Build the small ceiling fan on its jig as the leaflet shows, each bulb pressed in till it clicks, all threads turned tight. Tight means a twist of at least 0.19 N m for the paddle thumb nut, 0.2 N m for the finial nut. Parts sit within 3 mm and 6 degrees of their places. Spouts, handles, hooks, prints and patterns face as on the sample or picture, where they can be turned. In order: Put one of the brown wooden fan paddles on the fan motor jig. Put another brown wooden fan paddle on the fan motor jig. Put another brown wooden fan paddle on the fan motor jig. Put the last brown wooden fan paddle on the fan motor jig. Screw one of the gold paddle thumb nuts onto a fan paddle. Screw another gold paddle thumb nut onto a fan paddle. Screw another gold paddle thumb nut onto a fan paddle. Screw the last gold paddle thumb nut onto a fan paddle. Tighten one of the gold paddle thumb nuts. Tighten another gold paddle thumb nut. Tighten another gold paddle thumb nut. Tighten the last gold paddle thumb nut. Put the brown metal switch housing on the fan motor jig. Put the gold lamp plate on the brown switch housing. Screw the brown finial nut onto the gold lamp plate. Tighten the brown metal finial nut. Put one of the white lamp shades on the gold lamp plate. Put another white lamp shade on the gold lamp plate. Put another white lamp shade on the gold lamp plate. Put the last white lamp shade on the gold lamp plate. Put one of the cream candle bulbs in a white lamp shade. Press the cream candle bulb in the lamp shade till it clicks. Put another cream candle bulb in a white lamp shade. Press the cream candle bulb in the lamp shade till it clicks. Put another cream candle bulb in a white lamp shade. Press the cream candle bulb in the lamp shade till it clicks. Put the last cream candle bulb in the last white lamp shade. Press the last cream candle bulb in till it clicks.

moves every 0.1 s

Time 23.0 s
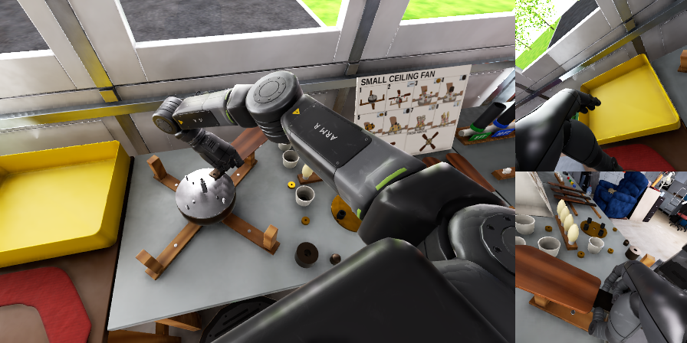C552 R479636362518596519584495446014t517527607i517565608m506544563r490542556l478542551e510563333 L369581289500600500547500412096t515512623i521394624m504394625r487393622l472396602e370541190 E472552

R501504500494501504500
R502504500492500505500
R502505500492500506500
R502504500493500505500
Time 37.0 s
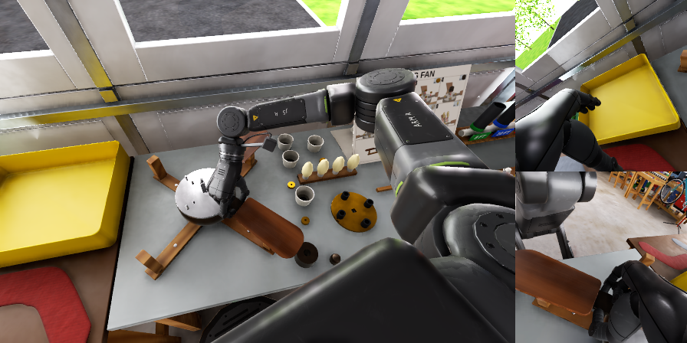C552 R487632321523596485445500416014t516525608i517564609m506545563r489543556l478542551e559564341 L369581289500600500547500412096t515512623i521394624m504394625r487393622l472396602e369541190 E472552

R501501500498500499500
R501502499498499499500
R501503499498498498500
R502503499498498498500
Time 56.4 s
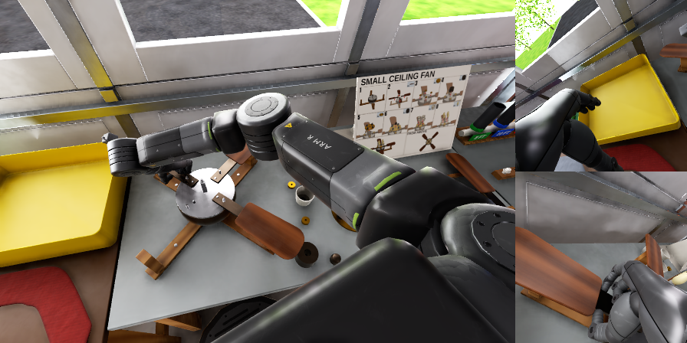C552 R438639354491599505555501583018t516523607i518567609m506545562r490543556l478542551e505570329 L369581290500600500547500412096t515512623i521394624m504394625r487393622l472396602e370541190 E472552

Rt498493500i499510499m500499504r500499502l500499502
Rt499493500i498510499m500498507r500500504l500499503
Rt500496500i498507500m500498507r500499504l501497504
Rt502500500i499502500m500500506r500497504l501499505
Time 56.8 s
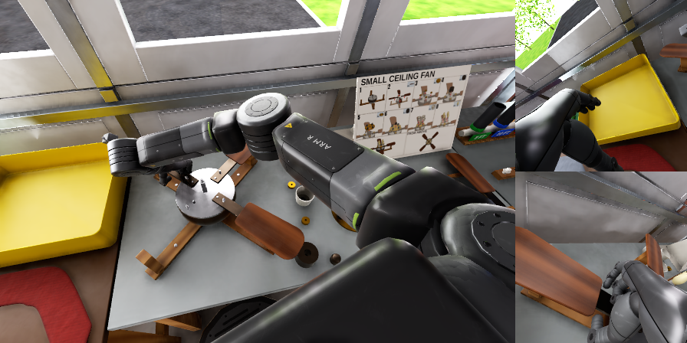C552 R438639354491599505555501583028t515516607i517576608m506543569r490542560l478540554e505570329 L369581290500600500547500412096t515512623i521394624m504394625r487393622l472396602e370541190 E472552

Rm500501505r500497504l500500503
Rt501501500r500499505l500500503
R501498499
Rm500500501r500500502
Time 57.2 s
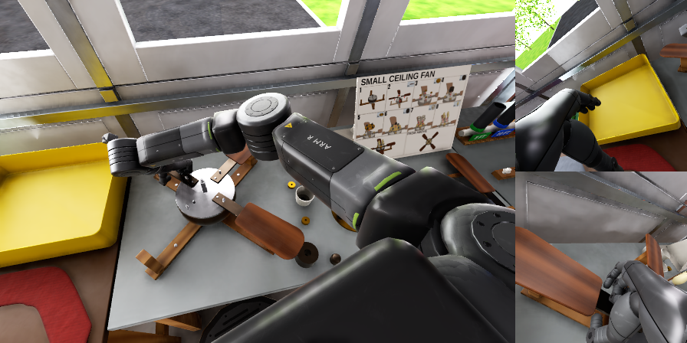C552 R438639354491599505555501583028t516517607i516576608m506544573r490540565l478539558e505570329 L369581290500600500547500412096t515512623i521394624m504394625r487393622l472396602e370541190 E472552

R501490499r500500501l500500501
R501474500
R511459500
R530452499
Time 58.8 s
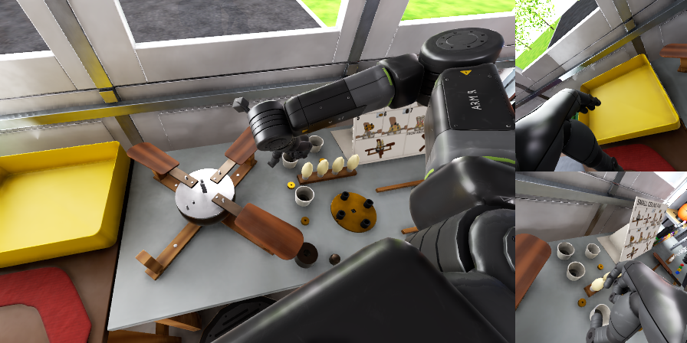C552 R521617352492599507573501568028t516517607i516576608m506543574r490540566l478539559e581547336 L369582289500600500547500412096t515512623i521394624m504394625r487393622l472396602e369541190 E472552

R577498497500508500500
R576498497500508499500
R577497498500507499500
R577497498500508499500
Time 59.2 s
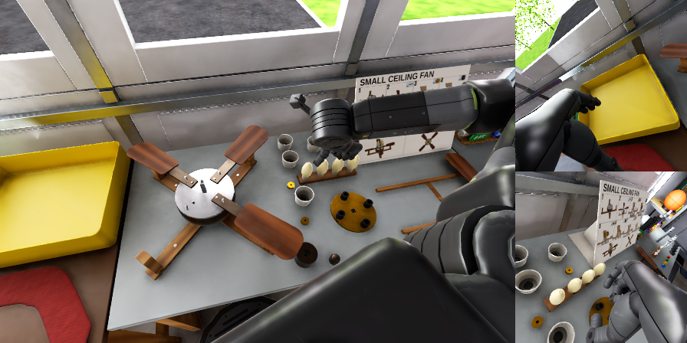C552 R551616351493600507580501561028t516517607i516576608m506543574r490540566l478539559e608550315 L369581289500600500547500412096t515512623i521394624m504394625r487393622l472396602e369541190 E472552

R576497498500508499500
R576497498500508499500e538517426
R577498498500508499500e529518427
R576498497500508500500
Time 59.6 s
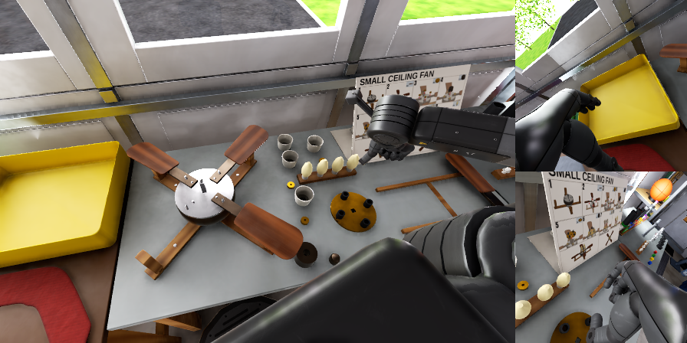C552 R581615351494600507585501552028t516517607i516576608m506543574r490540566l478539559e624556287 L369581290500600500547500412096t515512623i521394624m504394625r487393622l472396602e369541190 E472552

R575497498500507499500
R576497498500507499500e507505449
R575497499500507499500e504506456
R575497498500508499500e501506466
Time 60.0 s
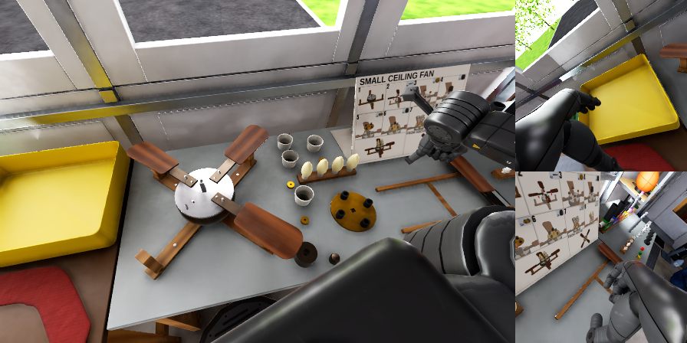C552 R611614350495600508590501543028t516517607i516576608m506543574r490540566l478539559e628559266 L369581290500600500547500412096t515512623i521394624m504394625r487393622l472396602e369541190 E472552

R575497499500508499500e500503475
R575497499500508499500e500500481
R574497499501507499500e500499488
R575497499500508499500e500500497
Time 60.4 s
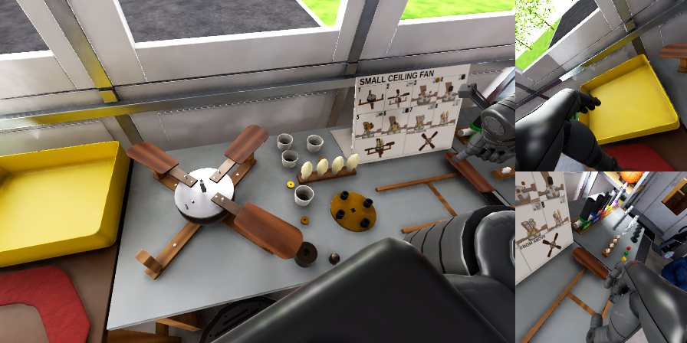C552 R641613349496600508594501534028t516517607i516576608m506543574r490540566l478539559e628559258 L369581290500600500547500412096t515512623i521394624m504394625r487393622l472396602e369541190 E472552

R574498499500508499500e500501504
R574499500500507499500e500500511
R572508500501506499500e500502516
R568520500501505499500e500504524
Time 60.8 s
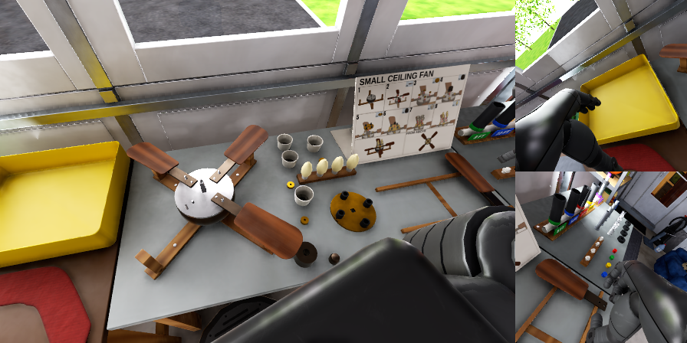C552 R671614348497600508597501525028t516517607i516576608m506543574r490540566l478539559e628560261 L369581290500600500547500412096t515512623i521394624m504394625r487393622l472396602e368541190 E472552

R557537500500504499500e498508528
R539553501e497512531
R522562502500501499500e494517528
R508559503e493522524
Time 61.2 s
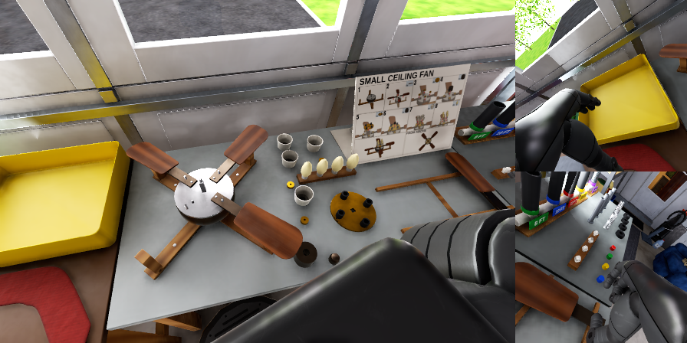C552 R688633347497600508598501521028t516517607i516576608m506543574r490540566l478539559e626564272 L369581290500600500547500412096t515512623i521394624m504394625r487393622l472396602e368541190 E472552

R501551503e492522520
R497539503e492521514
R498524501e494516508
R498511501
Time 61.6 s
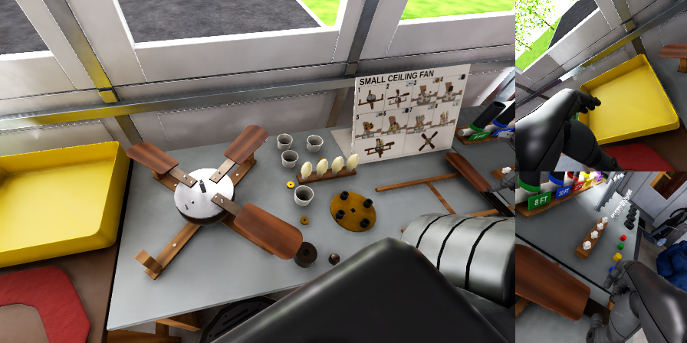C552 R689650347498600508598500521028t516517607i516576608m506543574r490540566l478539559e623573278 L369581290500600500547500412096t515512623i521394624m504394625r487393622l472396602e368541190 E472552

hold
hold
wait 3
R498498501
R496498501
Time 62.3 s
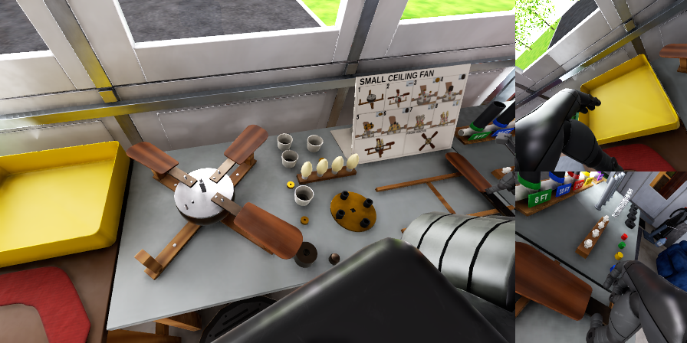C552 R689651348498600508598500521028t516517607i516576608m506543574r490540566l478539559e623573278 L369581290500600500547500412096t515512623i521394624m504394625r487393622l472396602e368541190 E472552

R496498501
hold
hold
R499507500e496510501
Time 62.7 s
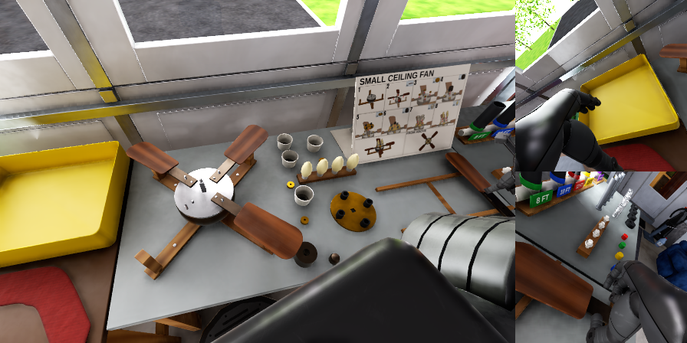C552 R688650348498600508598500521028t516517607i516576608m506543574r490540566l478539559e623573278 L369581290500600500547500412096t515512623i521394624m504394625r487393622l472396602e368541190 E472552

R500515499e493519504
R500521499e490525506
R500519500e489524507
R499516500e490521506
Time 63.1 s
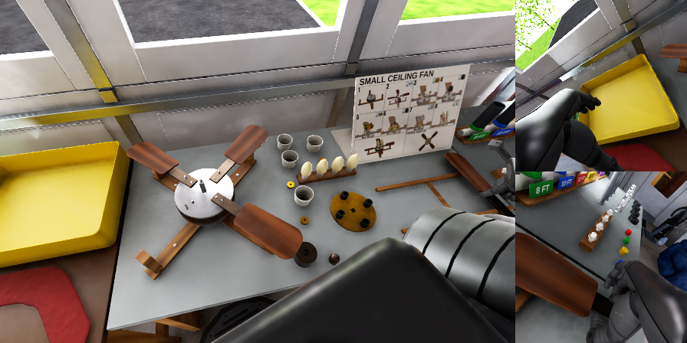C552 R689658347498600508598500521028t516517607i516576608m506543574r490540566l478539559e620581280 L369581290500600500547500412096t515512623i521394624m504394625r487393622l472396602e368541190 E472552

R499511501e492514505
Re496508503
R499501501
hold
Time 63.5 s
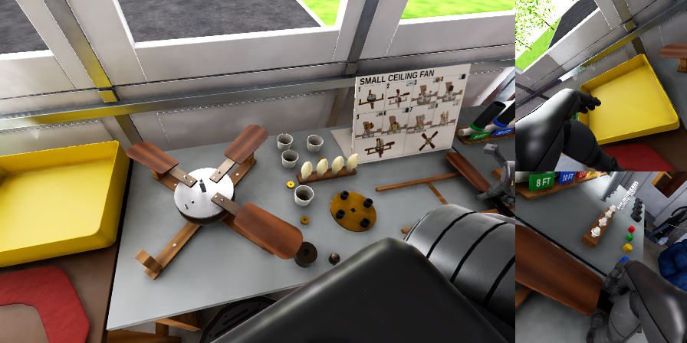C552 R689661348498600508598500521028t516517607i516576608m506543574r490540566l478539559e618585281 L369581289500600500547500412096t515512623i521394624m504394625r487393622l472396602e368541190 E472552

hold
hold
Rt501506500i501495500
hold
Ri500495500
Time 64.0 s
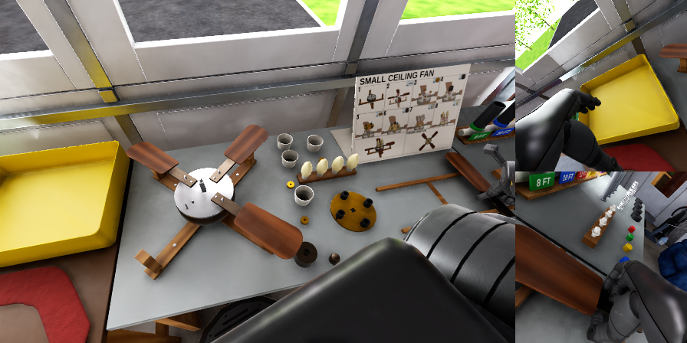C552 R689661348498600508598500521021t517522607i517572608m506543574r490540566l478539559e618585281 L369581290500600500547500412096t515512623i521394624m504394625r487393622l472396602e368541190 E472552

Ri500495500
Ri500495500
Rt500499500i501495500
Rt499495499i501495500
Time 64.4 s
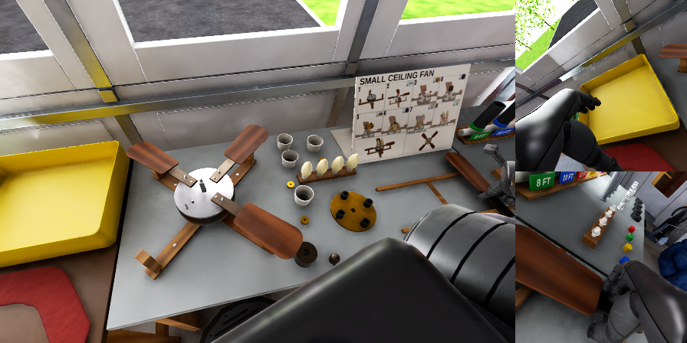C552 R689661348498600508598500521018t517523607i517567608m506543574r490540566l478539559e618585281 L369581290500600500547500412096t515512623i521394624m504394625r487393622l472396602e368541190 E472552

Ri500495500
Rt500505498i500496498m500500499r500500499
Rt501512497i501494496m500500497r500500497l501500498
Rt502516496i502491494
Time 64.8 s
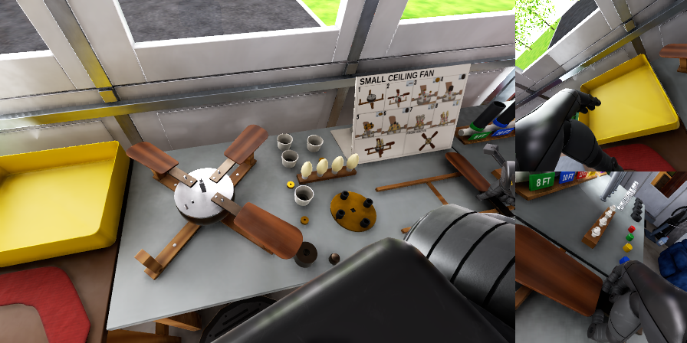C552 R689661348498600508598500521015t517524606i518564607m506543572r490540564l479539558e618585281 L369581290500600500547500412096t515512623i521394624m504394625r487393622l472396602e368541190 E472552

Rt501512497i502490495m500500497r500500497l501501497
R498491500t501512497i502488495m500500497r500500497
R499477500m500500497r500500497l501500498e507492489
R499458500m500500497r500500497l500500498e511483480
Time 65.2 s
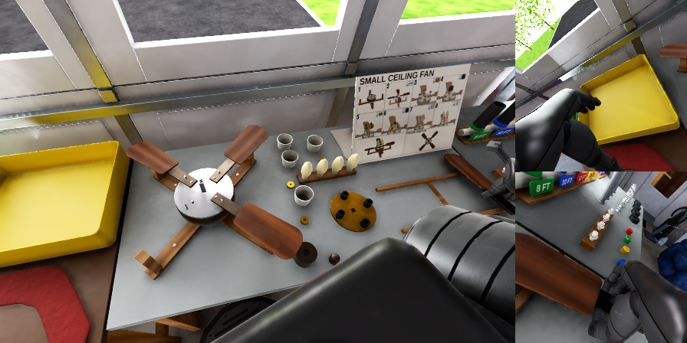C552 R689656348498600508598500521013t517526607i517565608m506544568r490540561l479540555e619584279 L369581289500600500547500412096t515512623i521394624m504394625r487393622l472396602e368541190 E472552

R498442500500501500500m500500497r500500497l500500498e513477477
R490433501500500500500e514474475
R478431503501498500500t501511495m500500497r500501498l500501498e511479472
R462439504500494500500e507486471
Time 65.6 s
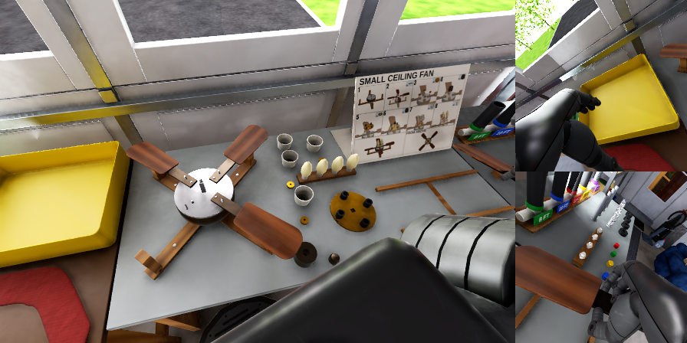C552 R684631348498600509597500522014t518526607i517565608m506544565r491541558l479541553e624575269 L369581289500600500547500412096t515512623i521394624m504394625r487393622l472396602e368541190 E472552

R447452506500491500500e503494471
R436467507500487500500t500511495m500501498r499501498l500501498e501498475
R429480508500483501500e499503477
R426488508500480501500e499502482
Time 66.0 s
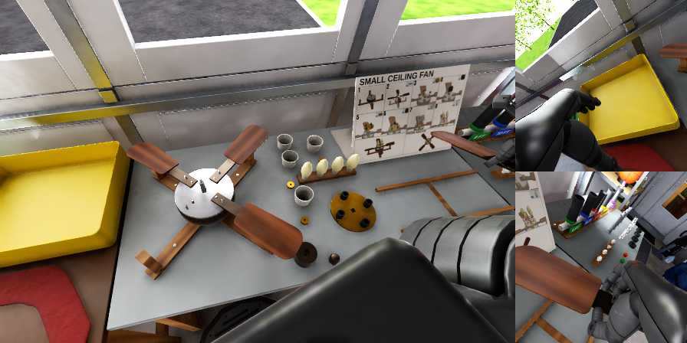C552 R659619351497600508592499540014t518526607i517565608m506545563r490542557l478542551e625573259 L369581290500600500547500412096t515512623i521394624m504394625r487393622l472396602e368541190 E472552

R425493509500478501500r500501499e499502486
R425494508500478501500e499501491
R425494508500478501500e500499496
R425494509500479501500e500500504
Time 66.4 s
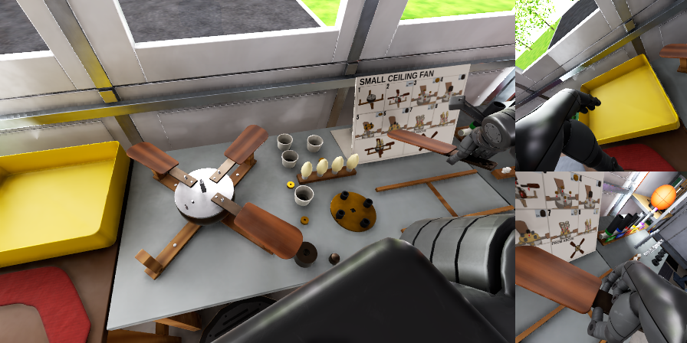C552 R631617353496600507576499565014t518526607i517565608m506545563r490542556l478542551e625573255 L369581290500600500547500412096t515512623i521394624m504394625r487393622l472396602e368541190 E472552

R424494509500479501500e501498509
R424494509500479502500e501497515
R424494509500478502500e502495519
R425493509500478501500e501495526
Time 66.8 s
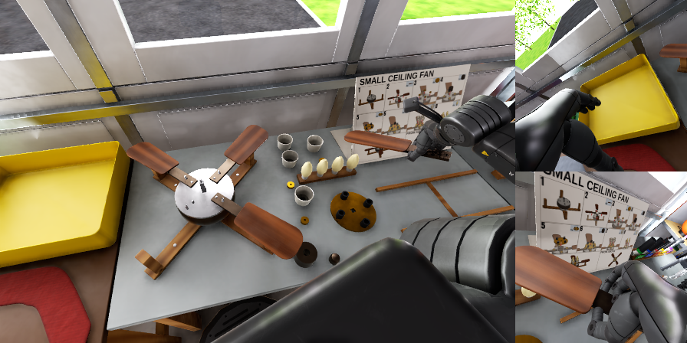C552 R602615356493600505555500584014t518526607i517565608m506545563r490542556l478542551e626572260 L369581290500600500547500412096t515512623i521394624m504394625r487393622l472396602e369541190 E472552

R426493509500478501500e501491531
R426493509500479502500e500488537
R426494509501479503500e498486540
R426493508501479503500t499511495r500501500e495483545
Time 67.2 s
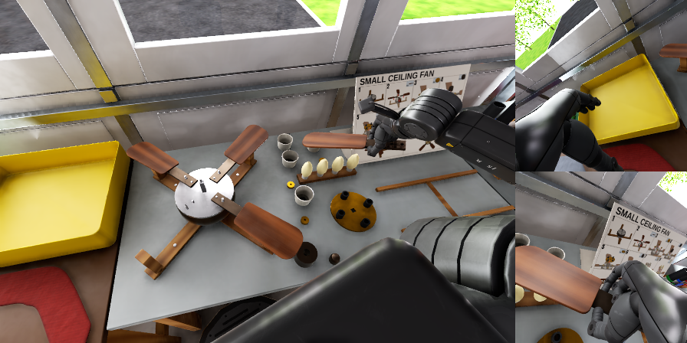C552 R573613359491600503529500596014t518526607i517565608m506545563r490542556l478542551e626567275 L369581289500600500547500412096t515512623i521394624m504394625r487393622l472396602e369541190 E472552

R427492508501479503500
R426492506501478504500
R427493502500479504500
R428493497500479504500
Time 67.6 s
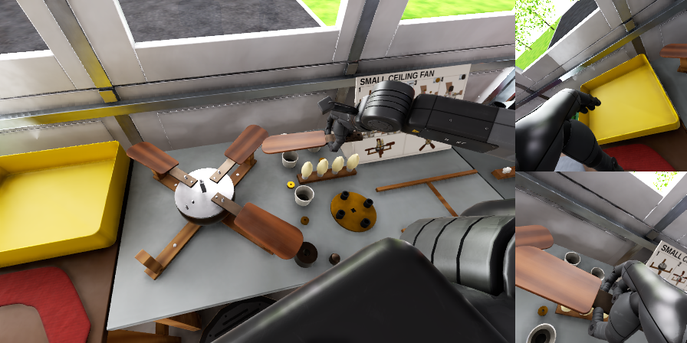C552 R544610360487599500500500600014t517526607i517565608m506545563r490543556l478542551e621557294 L369581289500600500547500412096t515512623i521394624m504394625r487393622l472396602e369541190 E472552

R427493491500479504500
R429492484500479504500
R430492478499479504500
R433492473499479503500
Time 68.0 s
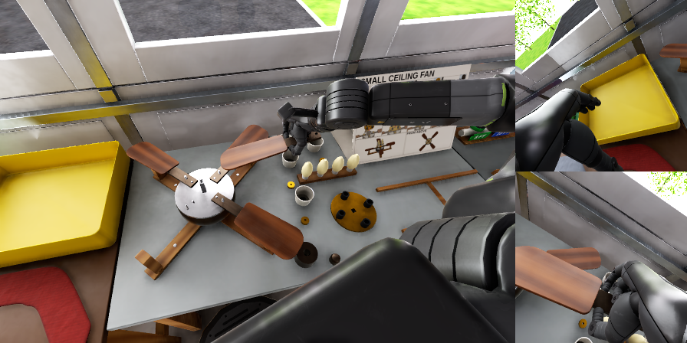C552 R517608353483598495472500596014t517526607i517565608m506545563r490543556l478542551e610547313 L369581289500600500547500412096t515512623i521394624m504394625r487393622l472396602e369541190 E472552

R434493469499479504500
R436493465499479504500
R437493464499479504500e452482534
R437492465499479503500
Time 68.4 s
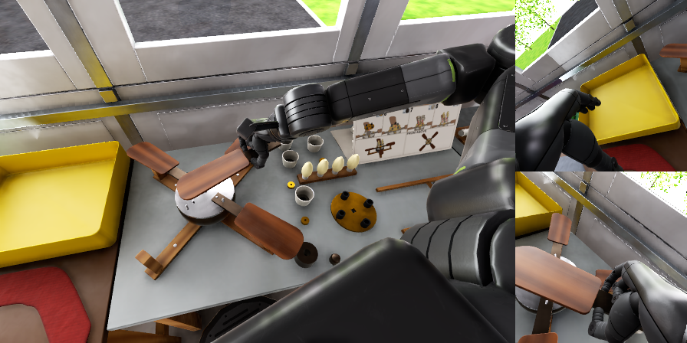C552 R491605339482598489446500584014t517526607i517565608m506545563r490543556l478542551e593541328 L369581289500600500547500412096t515512623i521394624m504394625r487393622l472396602e369541190 E472552

R437492465498479503500
R436494465497479503500
R437494465498480503500e436490520
R437498465498482503500e433492516
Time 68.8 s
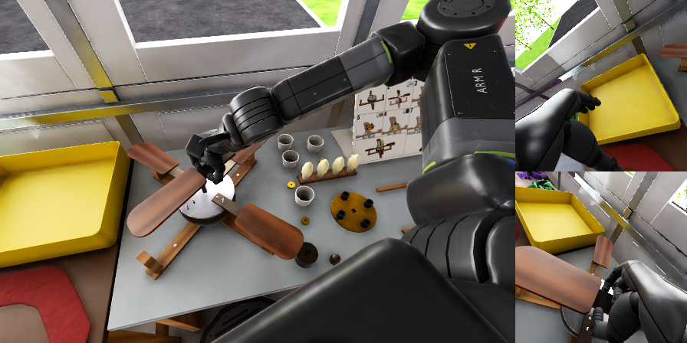C552 R467604325484597481425501566014t517526607i517565608m506545563r490543556l478542551e570535338 L369581289500600500547500412096t515512623i521394624m504394625r487393622l472396602e369541190 E472552

R438503465498485502500
R445518469499490502500
R459537477499495501500t499511494
R475550486499498501500
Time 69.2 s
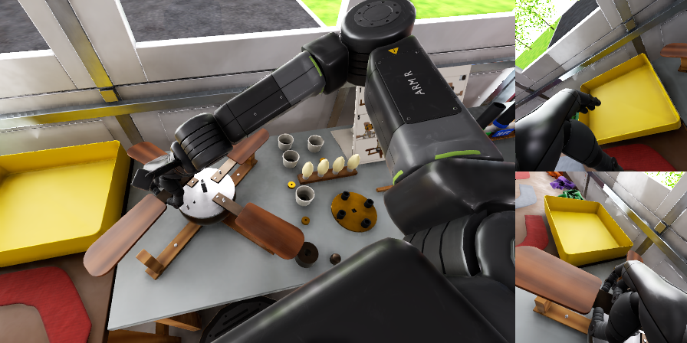C552 R447613314486596477417501555014t517526607i517565608m506545563r490543556l478542551e545539342 L369581290500600500547500412096t515512623i521394624m504394625r487393622l472396602e370541190 E472552

R490554494500499501500
R500548500
R504536502
R503523502500501501500e499518499
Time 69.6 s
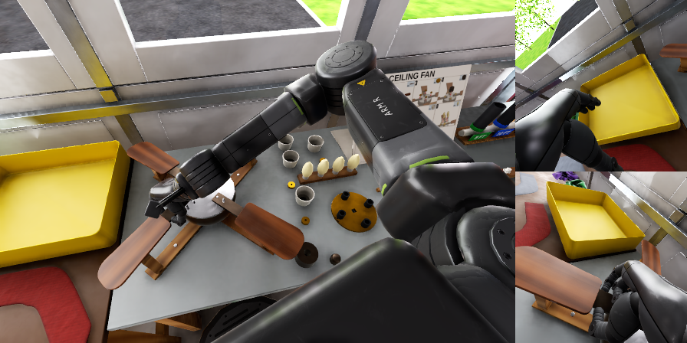C552 R445631313486596477416501555014t516526607i517565608m506545563r490543556l478542551e539554343 L369581290500600500547500412096t515512623i521394624m504394625r487393622l472396602e369541190 E472552

R502510500
R501502500
hold
hold
hold
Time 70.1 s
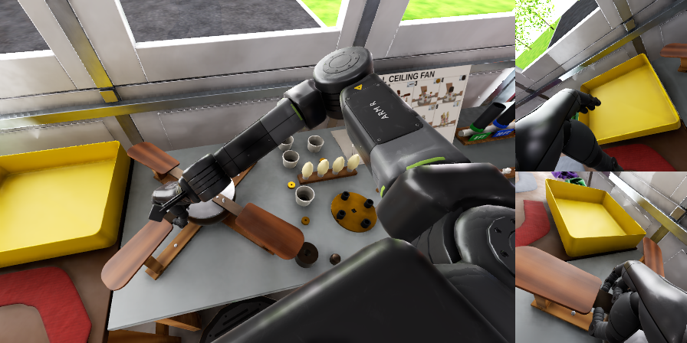C552 R445633313485596477417500555014t516526607i517565608m506545563r490543556l478542551e539556343 L369581290500600500547500412096t515512623i521394624m504394625r487393622l472396602e370541190 E472552

hold
R502498499
R504498499
hold
hold
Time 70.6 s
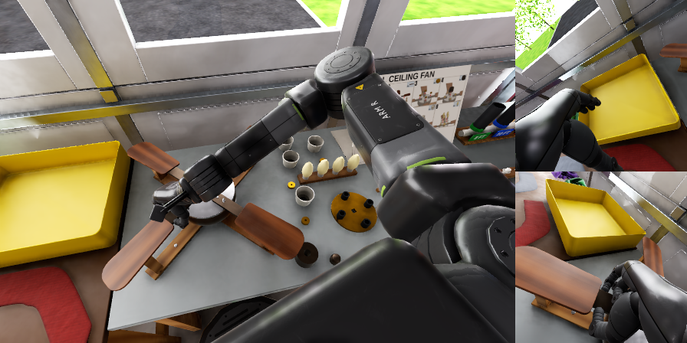C552 R446632313485596477417500555014t516526607i517565608m506545563r490543556l478542551e540556343 L369581290500600500547500412096t515512623i521394624m504394625r487393622l472396602e370541190 E472552

hold
R501499500
R501501500499499501500
R501502499499498500500i502488495
R502503499499497500500
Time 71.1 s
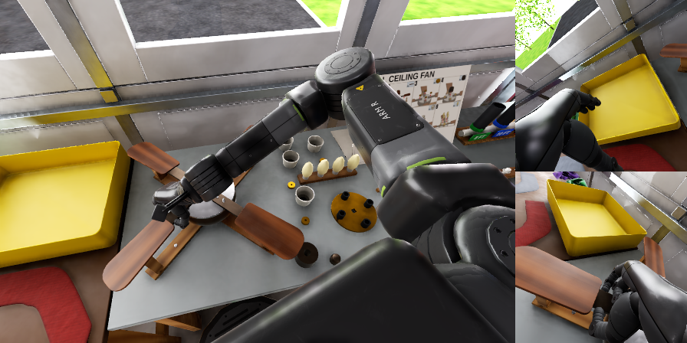C552 R446633313485596476416500554014t516526607i517565608m506545563r490543556l478542551e540557343 L369581290500600500547500412096t515512623i521394624m504394625r487393622l472396602e370541190 E472552

R502502499499497500500
R502502499i503487494
R502502499
R501502499
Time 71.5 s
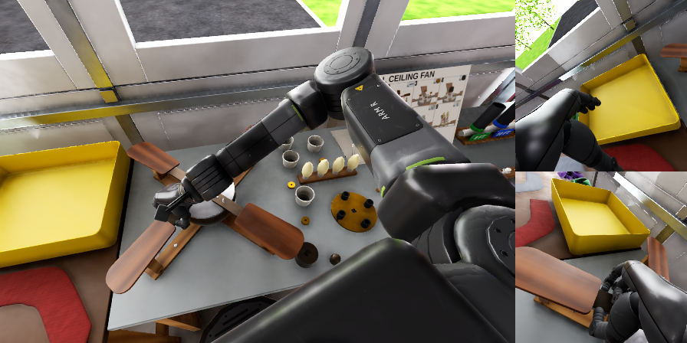C552 R446635312486596475415501552014t516526607i518565609m506545563r490543556l478542551e540557343 L369581290500600500547500412096t515512623i521394624m504394625r487393622l472396602e370541190 E472552

R501502500
R501502500501500499500
R501504500504500498500
R501504499506500497500
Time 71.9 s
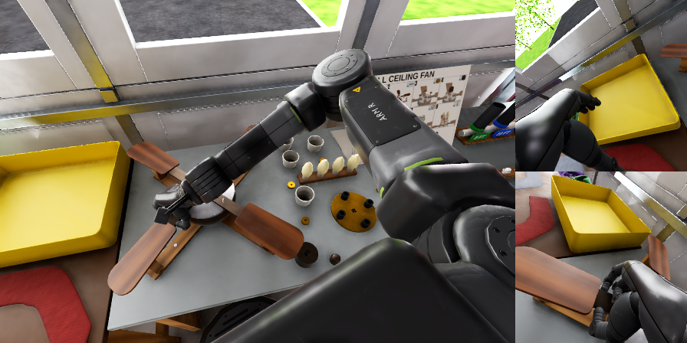C552 R446636313488597478415501552014t516526607i519565609m506545563r490543556l478542551e539558342 L369581290500600500547500412096t515512623i521394624m504394625r487393622l472396602e369541190 E472552

R501505499507500496500
R500505499508500495500
R500505499508500495500
R501498500499500501500i501488495
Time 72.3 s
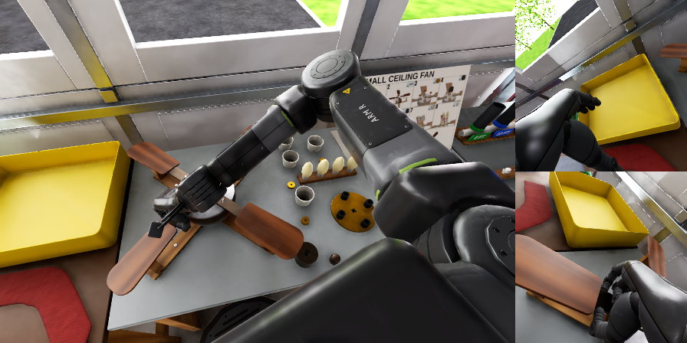C552 R446638313493599488415501553013t516527606i519565608m506545563r490543556l478542551e533558342 L369581290500600500547500412096t515512623i521394624m504394625r487393622l472396602e369541190 E472552

hold
hold
hold
R501499500
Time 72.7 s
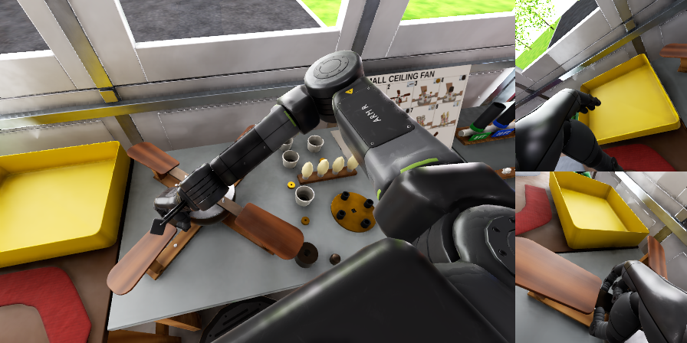C552 R446638313491598484415501553013t516527606i518566609m506545563r490543556l478542551e536558342 L369581290500600500547500412096t515512623i521394624m504394625r487393622l472396602e369541190 E472552

hold
hold
R501498500498500501500
R502497499497500502500
R502498499498499501500
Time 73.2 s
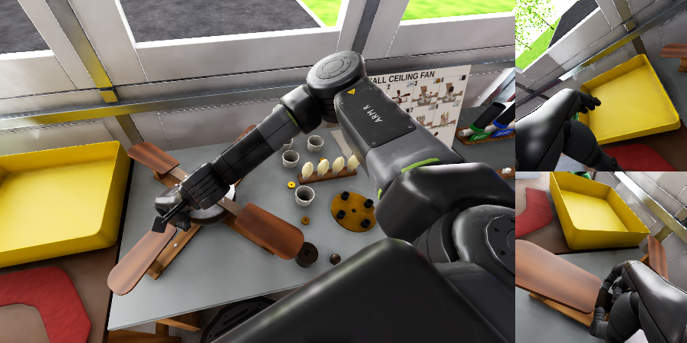C552 R446637312489598482415501553013t516527606i518566609m506545563r490543556l478542551e537558342 L369581290500600500547500412096t515512623i521394624m504394625r487393622l472396602e370541190 E472552

R502500499501499499500
R501501500503500497500
R501501500504500497500
R501502499505500497500
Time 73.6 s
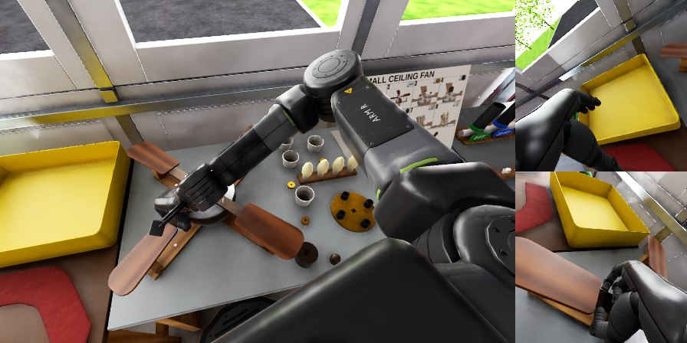C552 R446638313493599486415501552013t516527606i518566609m506545563r490543556l478542551e535558342 L369581290500600500547500412096t515512623i521394624m504394625r487393622l472396602e369541190 E472552

R501503499505500497500
R501499500500500500500
hold
hold
